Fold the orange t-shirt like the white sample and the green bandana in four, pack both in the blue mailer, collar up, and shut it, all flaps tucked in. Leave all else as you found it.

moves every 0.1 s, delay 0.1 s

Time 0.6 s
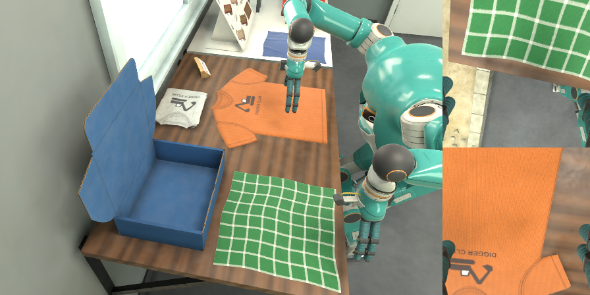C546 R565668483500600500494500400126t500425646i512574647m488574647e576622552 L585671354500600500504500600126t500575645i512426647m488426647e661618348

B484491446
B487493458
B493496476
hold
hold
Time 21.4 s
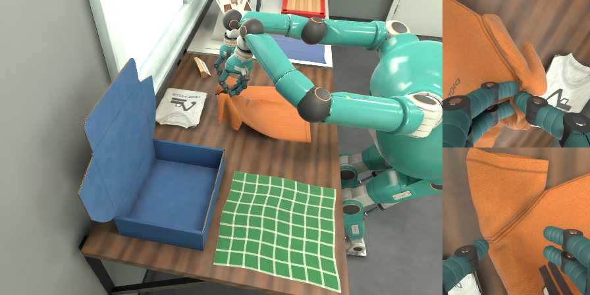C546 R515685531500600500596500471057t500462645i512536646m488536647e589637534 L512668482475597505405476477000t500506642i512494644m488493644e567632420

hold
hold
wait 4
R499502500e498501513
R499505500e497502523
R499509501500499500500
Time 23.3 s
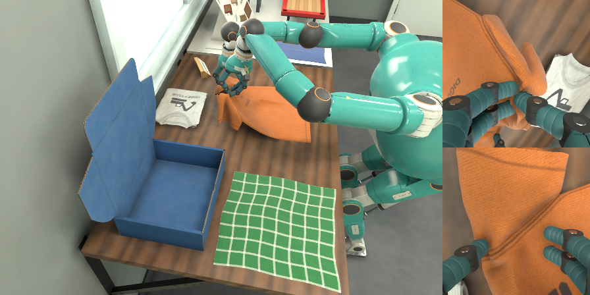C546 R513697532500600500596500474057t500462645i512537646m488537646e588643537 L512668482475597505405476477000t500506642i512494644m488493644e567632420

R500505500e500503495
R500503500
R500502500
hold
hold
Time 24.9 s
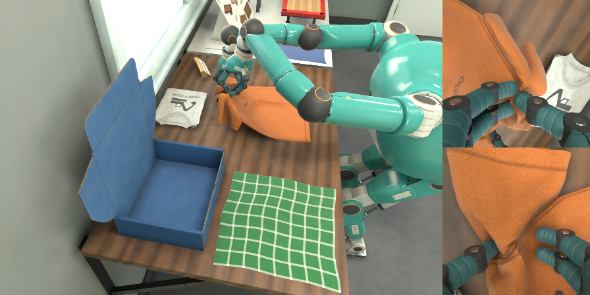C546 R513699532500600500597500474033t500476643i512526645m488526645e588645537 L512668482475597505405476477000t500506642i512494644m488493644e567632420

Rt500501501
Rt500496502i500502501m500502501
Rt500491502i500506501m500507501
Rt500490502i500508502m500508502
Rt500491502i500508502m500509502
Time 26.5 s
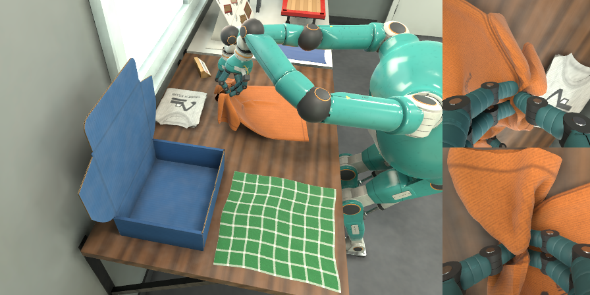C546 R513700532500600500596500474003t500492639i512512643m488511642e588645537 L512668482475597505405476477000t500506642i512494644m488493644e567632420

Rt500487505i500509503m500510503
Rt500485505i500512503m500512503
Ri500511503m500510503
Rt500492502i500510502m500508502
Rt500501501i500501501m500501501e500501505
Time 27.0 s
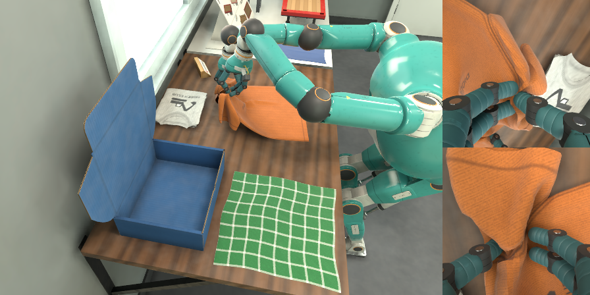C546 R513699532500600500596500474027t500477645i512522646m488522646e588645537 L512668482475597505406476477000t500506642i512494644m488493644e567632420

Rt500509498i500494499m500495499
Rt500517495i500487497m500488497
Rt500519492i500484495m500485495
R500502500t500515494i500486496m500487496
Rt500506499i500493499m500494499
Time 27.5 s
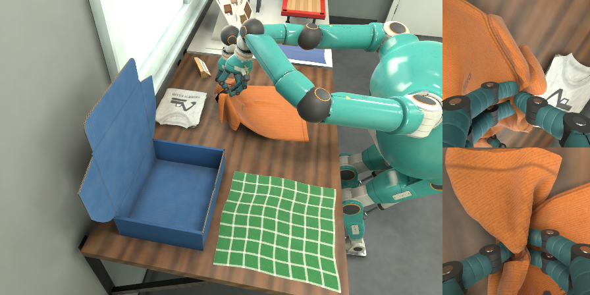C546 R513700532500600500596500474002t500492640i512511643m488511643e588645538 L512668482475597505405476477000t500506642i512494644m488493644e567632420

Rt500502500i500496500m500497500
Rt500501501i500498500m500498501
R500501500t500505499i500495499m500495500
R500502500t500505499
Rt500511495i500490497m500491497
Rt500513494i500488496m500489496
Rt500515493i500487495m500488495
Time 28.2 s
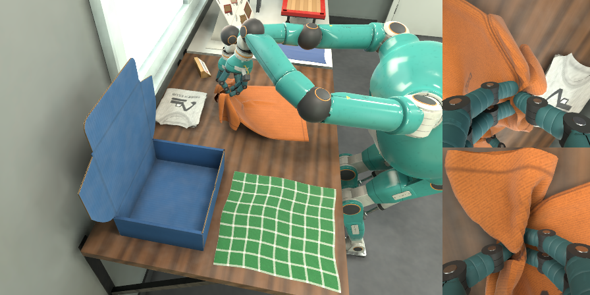C546 R513699532500600500597500474000t500492642i512510645m488510645e588645539 L512668482475597505406476477000t500506642i512494644m488493644e567632420

Rt500521488i500481491m500482492
R500503500t500523486i500479490m500480491
Rt500525484i500478489m500479489
Ri500478489m500479489
R499504500
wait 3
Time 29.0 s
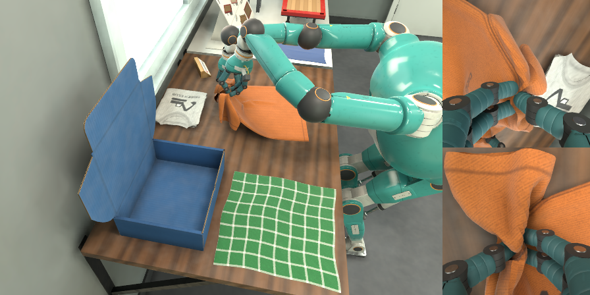C546 R513699532500600500597500474000t500493642i512509645m488509645e588645539 L512668482475597505406476477000t500506642i512494644m488493644e567632420

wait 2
R500502500e500500507
R500500501500501500500e500499514
R501498501500501501500e499498520
R501495501500502501500e501496520
R502491501500502502500e501493522 L500498500
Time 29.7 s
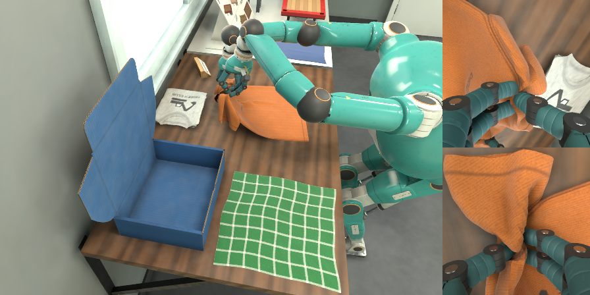C546 R513698532499600500596501472000t500493642i512509645m488509645e587644546 L512668482474597505406476477000t500506642i512494644m488493644e567632420

R503489501500502502500 L500500499
R503483502500503503500 L500495501
R505485502500504502500 L501499500
R505482502500505503500 L500498500
R505480503500505503500 L500496500
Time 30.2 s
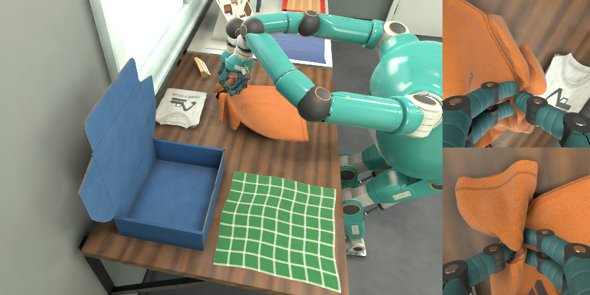C546 R515691533495600501594505467000t500493642i512509645m488509645e588640555 L512667482475597505405476477000t500506642i512494644m488493644e567632420

R506479504500504503500m500479489 L500496500
R506480504500504504500 L500495500
R506481504500504505500 L501495500500500502500
R506481505500504505500 L501495500500500503500
R506480505500504505500 L501494500501500503500
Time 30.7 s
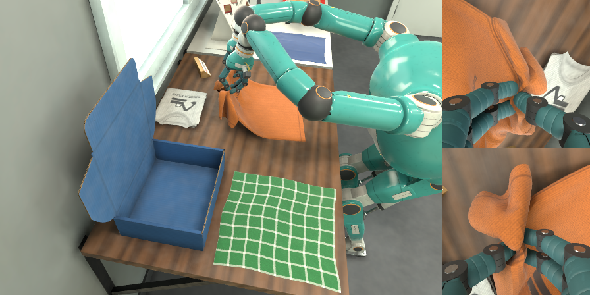C546 R519680535486599502590514459000t500493642i512509645m488509645e592634568 L512665482472596505406474477000t500506642i512494644m488493644e567631420

R507480506500504506500 L501493500501500503500
R508481507500504506500 L502492500501500503500
R508481508500504506500 L502492501500500503500
R507481508500504506500 L501491501500500503500
R507481507500504506500 L501490500501500503500
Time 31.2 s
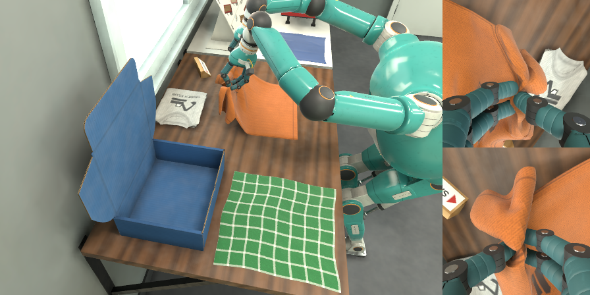C546 R522670539476597504585523453000t500493642i512509645m488509645e596630576 L513661482468594506407470477000t500506642i512494644m488493644e568629418

R506481507500504506500e510488513 L502489500501500503500
R506481507500503506500 L502489500501500504500
R506481507501503506500 L502488501501500504500
R505481506501504506500 L501489500500500503500
R504481504500504506500 L501488500500500503500
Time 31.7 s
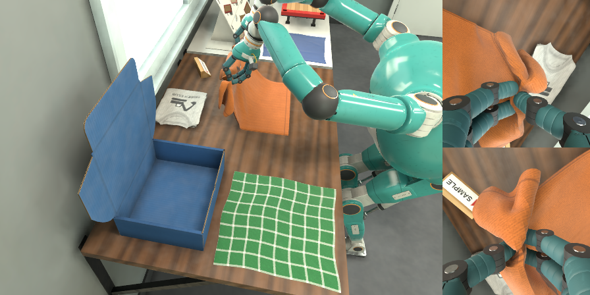C546 R525660542465593507578533448000t500493642i512509645m488509644e601624583 L514655482461592508410464477000t500506642i512494644m488493644e568627417

R502481503500504506500 L500487500501500503500
R501480502500502507500 L500486500501500505500
R501480502501501507500 L500486500501500507500
R501480502502501507500 L501484501502500507500
R500479501502500508500 L500482501502500507500
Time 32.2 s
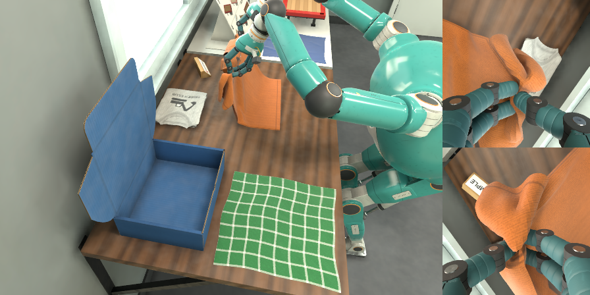C546 R526649544454588509571543444000t500493642i512508645m488509644e605620586 L514647482453588509413456476000t500506642i512494644m488493644e570624415

R499479502501500508500 L499481500501500508500
R499480502501500508500e507490503 L499480501501500508500
R498480502502500508500 L499479501502500508500
R498479502502500508500 L498478501502500508500
R498479501501500508500 L498477501502500508500
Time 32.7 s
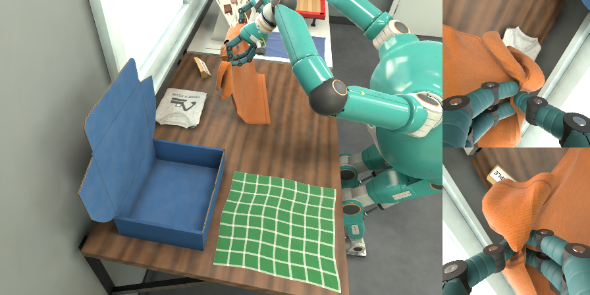C546 R525638545441580512564555446000t500493642i512508645m488508644e608616588 L513636483441580512420445474000t500506642i512494644m488494644e571621413

R498479501501500508500 L498478501501500508500
R497480501502500508500 L497479501501500508500
R497480501502500508500 L497478501502500508500
R497480501501500507500 L497479501502500507500
R497480501501500507500 L497480500501500507500
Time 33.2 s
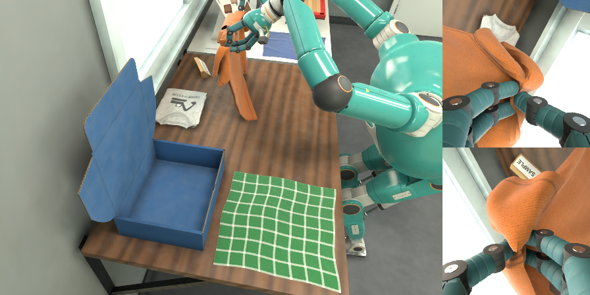C546 R523626546430570514555565448000t500493643i512508645m488508644e610613588 L511624484430570514429435473000t500506642i512494644m488494644e573617413

R496480501502500507500 L496480501501500507500
R495481501502500507500 L495480501502500507500
R494481501501500507500 L495481501502500507500
R494481501501500507500 L494481501501500507500
R493481501501500507500 L493481501501500507500
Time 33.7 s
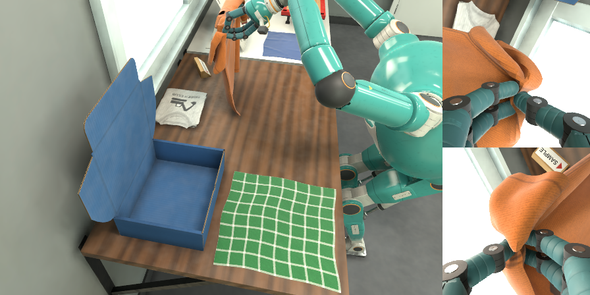C546 R521615546422561516546573449000t500493643i512508645m488508644e611611588 L509613484422560516438427471000t500506642i512494644m488494644e574615413

R492481501501500507500e502493497 L492481502501500506500
R492482501501500506500 L492482502501500506500
R492481502502500506500 L492482502501500507500
R491484502502500506500 L492483502502500507500
R491484501501500506500 L492484502502500506500
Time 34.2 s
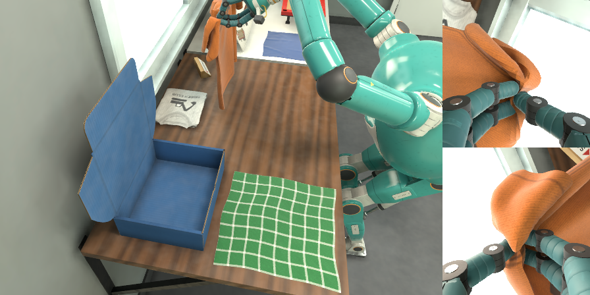C546 R516605547416551517538579451000t500492643i512508645m488508644e612608586 L504603485415550517447421470000t500506642i512494644m488494644e574612415

R493486501501500505500 L492486501501500505500
R494488502501500504500 L494489501501500504500
R495491501500500504500 L495491501501500503500e502495502
R496494501500500503500 L496493501500500503500
R497496501 L497495501500500502500
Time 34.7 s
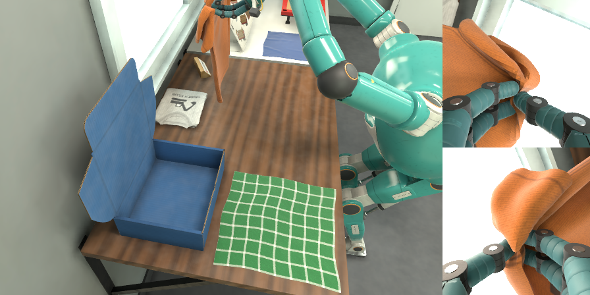C546 R512598548412543518531582452000t500492643i512508645m488508644e611607584 L500596486411543517454417468000t500506642i512494644m488494644e575610417

R498496500500500501500 L498497501
R499498500500500501500t500526483 L499498500
hold
Ri500479489
hold
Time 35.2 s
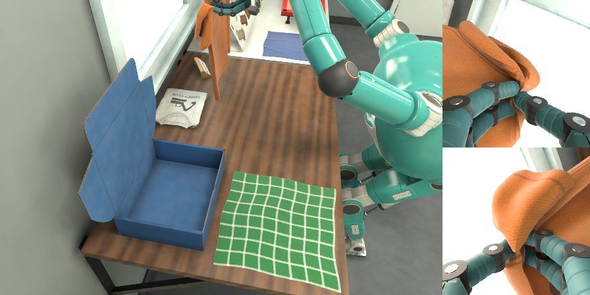C546 R512597548411542518530583453000t500492643i512508645m488508644e611607584 L500595486411542518454417468000t500506642i512494644m488494644e575610417

hold
hold
hold
hold
hold
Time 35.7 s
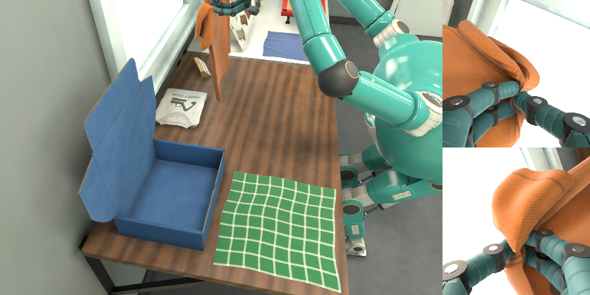C546 R512597548411542518530583452000t500492643i512508645m488508644e611607584 L500595486411542518454417468000t500506642i512494644m488494644e575610417

hold
hold
hold
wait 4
R498500500 L499501501
R497501500 L497502501
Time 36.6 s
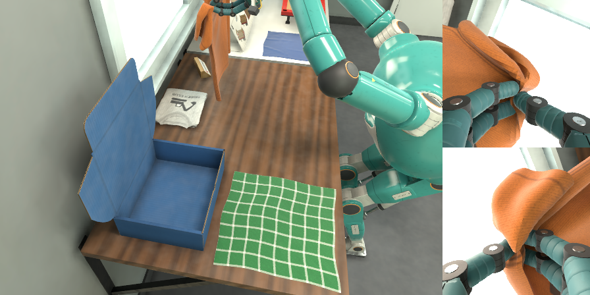C546 R512597548411542518530583452000t500492643i512508645m488508644e611607584 L500595486411542518454417468000t500506642i512494644m488494644e575610417

R495503501 L495503501
R494503502 L494503501
R493504502 L494504501
R492504501 L493505501
R491506501 L492506501
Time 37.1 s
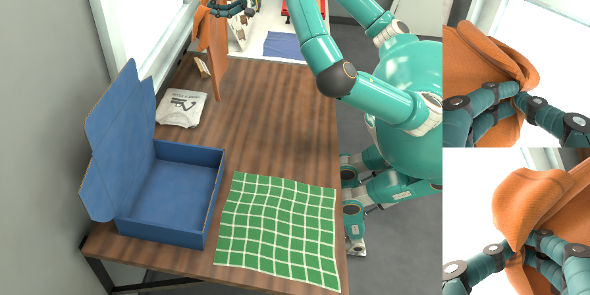C546 R509599549411542518530583452000t500492643i512508645m488508644e610608583 L497597486411543518454417468000t500506642i512494644m488494644e574611418

R491507502 L491508501
R493509502 L493510501
R495509501 L495511501
R499511500500500500500 L499512501
R503513499500500499500 L503513499500500499500
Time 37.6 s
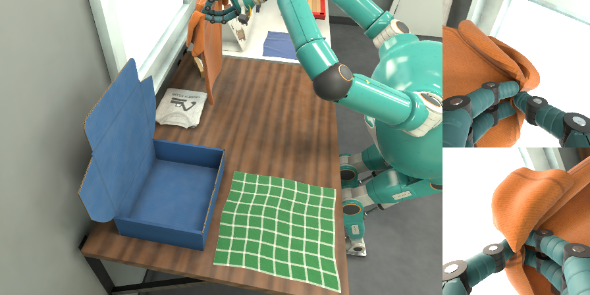C546 R505603549411542518530583452000t500492643i512508644m488508644e608610582 L493602487411542518454417468000t500506642i512494644m488494644e573613419

R508515499500500498500 L507515498499500498500
R511516498499500498500 L511516497499500498500
R513516498499500498500 L513516498500500498500
R514516497500500497500e507500509 L514516497500500497500
R514515497500500497500 L514515497499500497500
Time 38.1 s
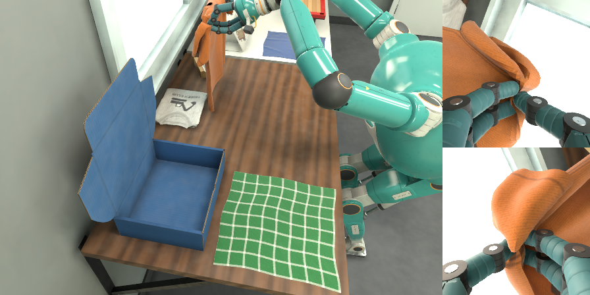C546 R510612548413545517533581452000t500492643i512508645m488508644e609613587 L498611486413545517452418468000t500506642i512494644m488494644e573616414

R514514497499500497500 L513515497499500497500
R513515498499500496500 L513514497500500496500
R512515498499500496500 L513514497500500496500
R513514497499500496500 L513514497499500496500
R514513498499500496500 L513514498499500496500
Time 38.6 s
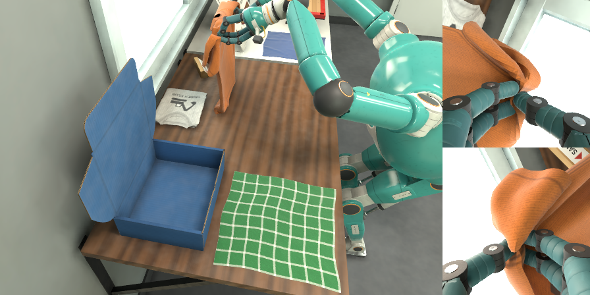C546 R517620547415551517538579451000t500492643i512508645m488508644e612614591 L506619484415551517447421469000t500506642i512494644m488494644e573619410

R514513498499500497500 L514513498499500497500e502499494
R514513498499500496500 L514513497499500497500
R514513497500500496500 L514513496499500496500
R514513497500500496500 L513514496499500496500
R514513497499500496500 L514513497499500496500
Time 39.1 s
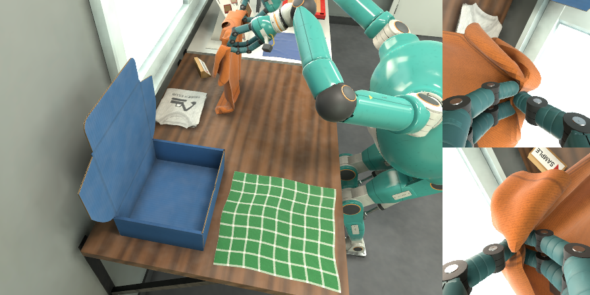C546 R525627545419556516543576451000t500492643i512508645m488508644e614615594 L513626483419556516442424470000t500506642i512494644m488494644e574619406

R514513497499500496500 L514513498500500496500
R514513498499500497500 L514513497499500496500
R514513498499500496500 L514513497499500496500
R514513497499500495500 L514513497499500496500
R514513497499500495500 L513514497499500495500
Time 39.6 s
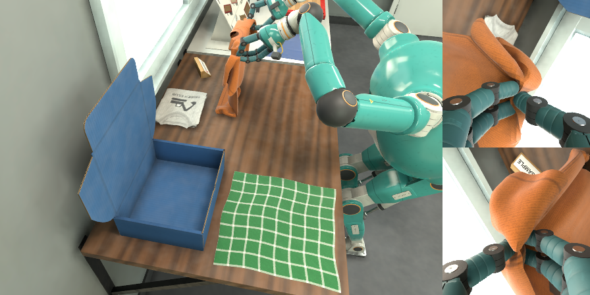C546 R533635544423562515548571449000t500492643i512508645m488508644e615616596 L521633482423562515437428472000t500506642i512494644m488494644e574621403

R514513498499500496500 L513514497499500495500
R514513498499500495500 L514513497499500495500
R514513497499500495500 L514512497499499495500
R514513497499500495500 L514512497499499495500
R514513497499500495500 L514513497499500495500
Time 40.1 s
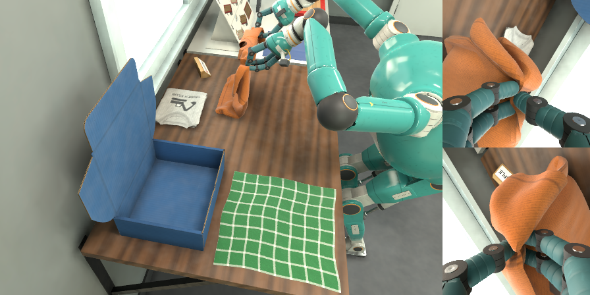C546 R540642542429569514554566448000t500493643i512508645m488508644e616617598 L529640480429569514431433472000t500506642i512495644m488494644e574622402

R514513497499500495500e503498501 L513513497499500495500
R514513497500500495500 L514513497499500495500e502499496
R514512498499500495500 L514513497499500495500
R514512498499500495500 L514512497499500496500
R513513498499500496500 L514514497499500495500
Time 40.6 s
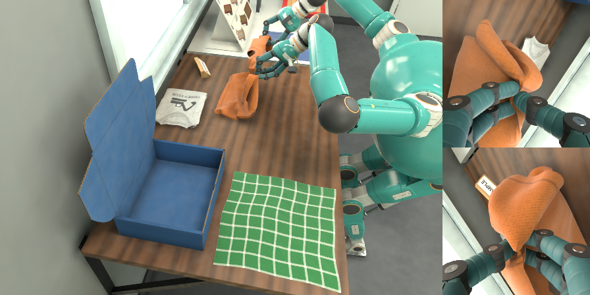C546 R549650541436576513560560447000t500493643i512508645m488508644e618618600 L537648478435575513425440473000t500506642i512495644m488494644e575623399

R513513497499500495500 L514513497499500495500
R514513497499500495500 L514513497499500495500
R514513497499500495500 L513513497499500495500
R514513498499500495500 L513513497499500495500
R514513497499500494500 L514513498499500495500
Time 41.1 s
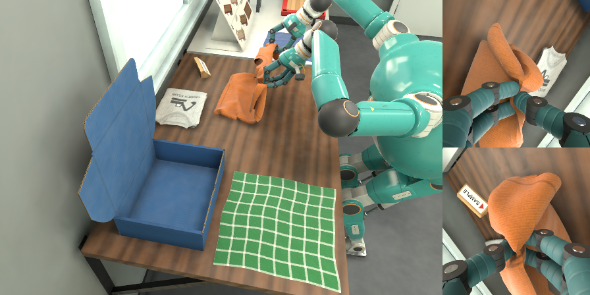C546 R556656539442580511564554446000t500493643i512508645m488508644e618619600 L544655477442580511420446474000t500506642i512495644m488494644e575625398

R514513497499501494500 L514513498499500494500
R514513497499500494500 L514514497499500494500
R513514497499500494500 L513514497498500494500
R513513498499500494500 L513513497498500494500
R514514498499500494500 L513513497499500494500
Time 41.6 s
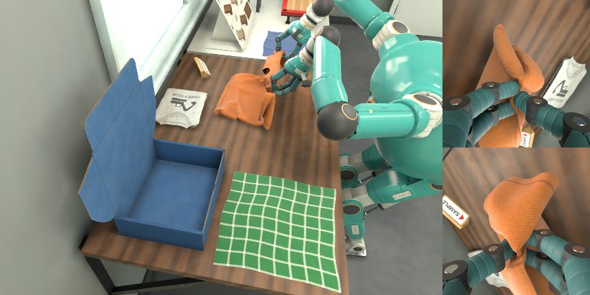C546 R563664538451586510569546445000t500493643i512508645m488508644e618621601 L552662475450586509415454475000t500506642i512495644m488494644e574627398

R513513498499500494500 L513513497499500494500
R513513497499500494500 L514514497499500494500
R514513497499500494500 L514514497499500494500e501501497
R514513497498500494500 L513513497499500494500
R513513498498500494500 L513512497499500494500
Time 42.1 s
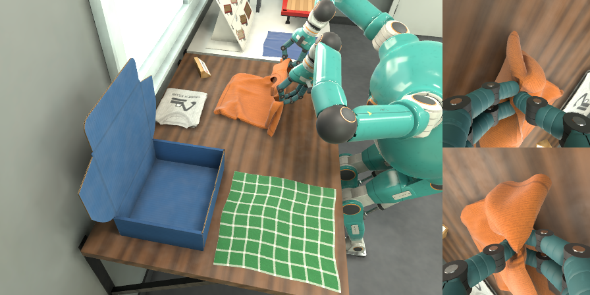C546 R571671536460591508574537444000t500493643i512508645m488508644e617623602 L559670474460591508410463476000t500506642i512495644m488494644e574629397

R513513498499500494500e500502501 L513513497499500494500
R513513498499500494500 L513514497498500494500
R514513497499500494500 L514514497498500494500
R514513497499500495500 L514513498499500494500
R514513497499500495500 L514513497499500494500
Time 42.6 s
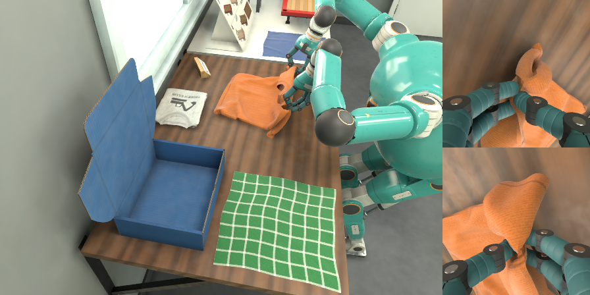C546 R579678535470595506578528443000t500493643i512508645m488508644e617625602 L567677472470595506407472477000t500505642i512495644m488494644e574631396

R514513497499500494500 L513513497499500494500
R513513498499500494500 L513514497499500494500
R513512498498500494500 L513514497499500494500
R514512497498500494500 L514513497499500494500
R514513497499500494500 L514513497499500494500
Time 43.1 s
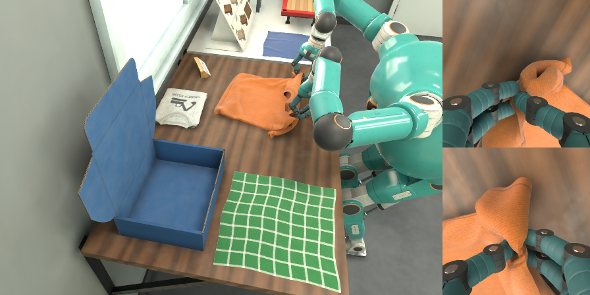C546 R586685533480598504580518443000t500493642i512508645m488509644e617628603 L574685471480598504404482477000t500505642i512495644m488494644e573634396

R514513497499500494500e498502498 L514513497499500494500
R513512498499500494500 L513513497498500494500
R513510498499500494500 L513512498498500495500
R512510498499500495500 L512511498499500495500
R511509498499500495500 L511509498499500495500
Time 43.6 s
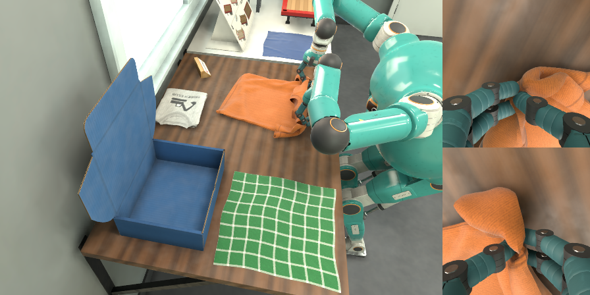C546 R594692532491600502581509443000t500493642i512508645m488509644e616630603 L582691469490600501403491478000t500505642i512495644m488494644e572638396

R510507498499500496500 L510507497499500496500
R509506498499500497500t500525484 L509507498500500497500
R508506499499501497500m500479489 L508506498500500497500
R507505499500501497500 L507505498499500497500
R506503499500500498500 L505504499
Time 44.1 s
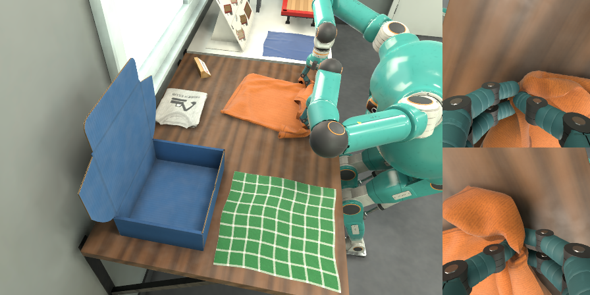C546 R599695531497600500581502442000t500493642i512508645m488509645e615632603 L587695468497600500403497478000t500505642i512495644m488493644e572640396

R505503499500499498500 L504503499500500498500
R503502499 L503502499
R502502500499500499500 L502501500500500499500
R501501500 L501501500
hold
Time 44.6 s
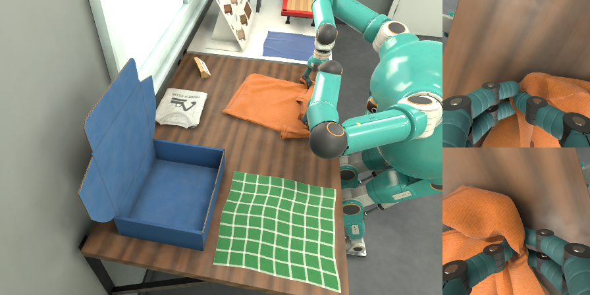C546 R601697530500600500582500443000t500493642i512508645m488509645e615633603 L589697468500600500402500478000t500505642i512495644m488493644e572641396

hold
R499499500 L499499500
R497497501501500501500 L497497501500500501500
R495495501501500502500 L495494502500500502500
R493494501500500502500 L493492502500500503500
R491492501500500503500 L491490502501500504500
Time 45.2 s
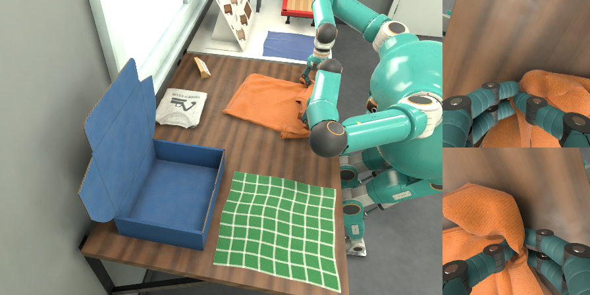C546 R599695531498600500582502443000t500493642i512508645m488509645e615632603 L587694468497600500403497478000t500505642i512495644m488493644e572640396

R489490502501501504500 L489488503501500505500e502489501
R486487502501501505500e502491499 L487485504501500506500
R484485502501500506500 L485483505501500506500
R483484502502499507500 L482481505502500507500
R483485502502500507500 L482481504502500508500
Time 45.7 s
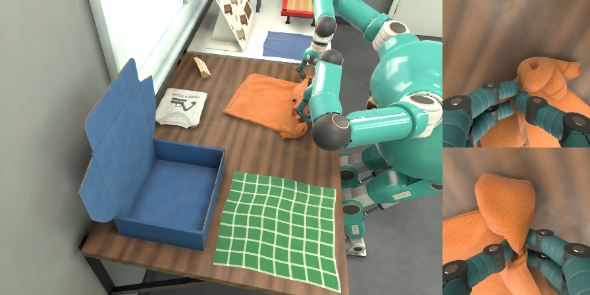C546 R592689532489599502581510442000t500493642i512508645m488509645e616629603 L580687470488599502403489478000t500505642i512495644m488493644e573635397

R481483503501500507500 L482480504502500508500
R481484503501500507500 L482480505501500508500
R482484503501500507500 L482479505501500508500
R482483503502500507500 L482480504502500508500
R482483504502500507500 L482480504502500508500
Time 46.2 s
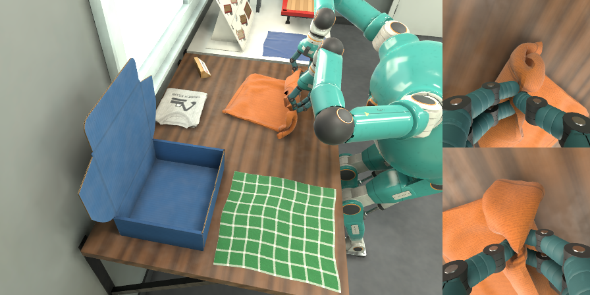C546 R581679534476597505579523443000t500493642i512508645m488509644e616625602 L569675473472596506406474477000t500505642i512495644m488494644e574630397

R482484503501500507500 L482480504501500507500
R482484504501500507500 L482479504501500508500
R482484504501500506500 L482479504502500508500m500521489
R482483503501500507500 L482480503502500508500
R482483503502500507500e501492497 L482480503502500508500
